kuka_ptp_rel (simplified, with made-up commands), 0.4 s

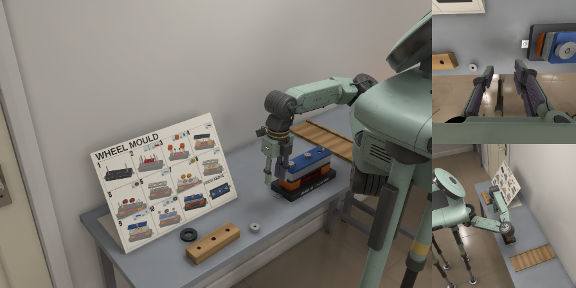R joints 53 103 -66 140 -63 95 92, 488 97 131, 0 0 -100, -3 -100 0, 41. Torso joints 618. Base. Camera -223 896 865, 67 -54 -50, -62 -78 0

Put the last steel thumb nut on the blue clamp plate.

PTP_REL {A1 -10.86, A2 -4.40, A3 -2.56, A4 0.32, A5 -4.54, A6 1.79, A7 -24.52}
